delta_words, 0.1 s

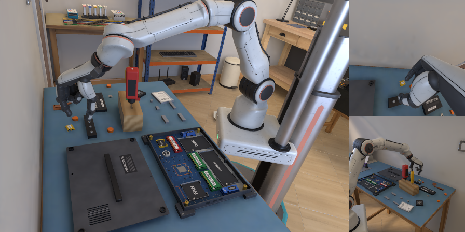R -266 463 703, 0 100 0, -98 0 19, 30, tips 21 28 177, 21 96 178, 9 62 105, -14 57 94, -30 56 85. Base. Camera 1345, 7 52 85, 99 -13 0

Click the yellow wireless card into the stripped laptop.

R left 3 down 1 away 1 ccw 3 close 15t500512500i501487500m500500501r500500500l500500500 B500500500
